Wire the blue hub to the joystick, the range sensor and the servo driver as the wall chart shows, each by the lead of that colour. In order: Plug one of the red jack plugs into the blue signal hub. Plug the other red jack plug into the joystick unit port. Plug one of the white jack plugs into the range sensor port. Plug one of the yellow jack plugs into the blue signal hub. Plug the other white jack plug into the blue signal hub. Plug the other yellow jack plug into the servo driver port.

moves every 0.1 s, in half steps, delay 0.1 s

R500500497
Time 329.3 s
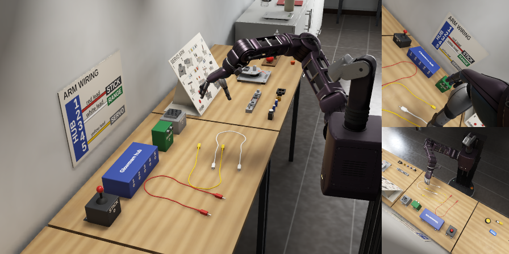C530 R517677611500600500403500524081t513490603i518589604m503590605r489590602l476588586e600642635

hold
Ri501500500r500491501l500498501
Rm501500500r500464495l502480506
Ri502500500m502500500r502446473l505455497
Rr502456456l506448473
Rl503467461
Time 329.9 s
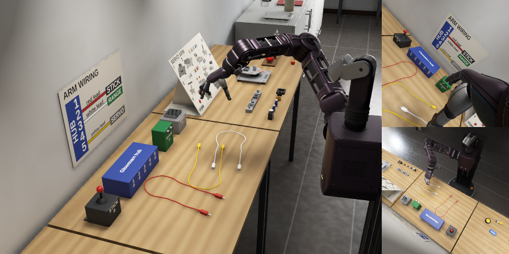C530 R517677611500600500403500524081t513490603i519589604m504590605r489554596l478566591e600642635

Rl502489470
Rl500500486
Rr500501496l501500495
R501496499l500501497
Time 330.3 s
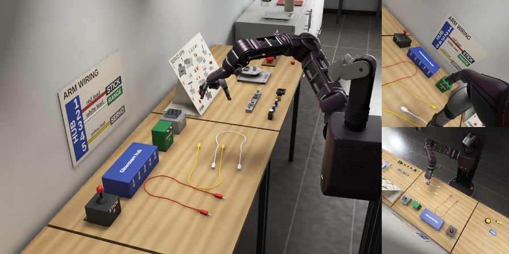C530 R517677611500600500403500524081t513489603i520589604m505590605r491533560l482532554e600642635

R501488499r500501497e501490501
R500476497e501478501
R500464497e501466501
R502456496e500458500
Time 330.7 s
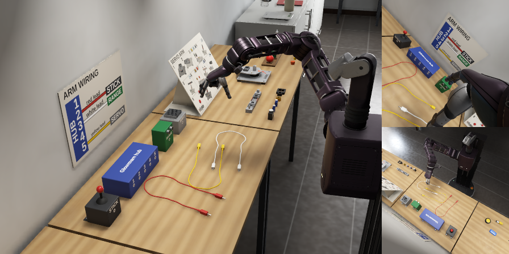C530 R517675611500600500403500524081t513489603i520589604m505590605r491534556l482533550e600640635

R500446497e501452499
R500442497e501452499
R501448499e500456500
R501454499e501456501
